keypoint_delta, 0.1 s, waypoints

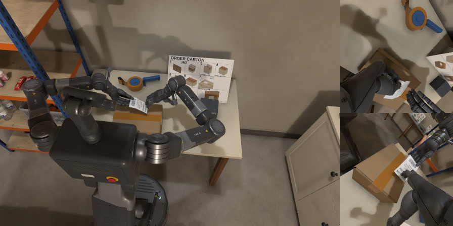R -47 1059 788, 10 99 10, -99 10 -2, 96, tips 15 -36 106, 21 129 107, 4 130 108, -13 131 104, -31 125 83. L -224 1031 822, 91 39 -12, 35 -90 -27, 0, tips 15 -41 124, 21 -51 126, 4 -51 125, -12 -48 121, -28 -49 109. Base. Camera 2047, 0 82 57, 100 0 0

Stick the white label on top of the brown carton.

R491508503499500502499500502t501500500i500500500m500500500r500500500l500500500 L504509501499503500498502501t501486494i500509496m500503498r501501499l500500500 B500500499
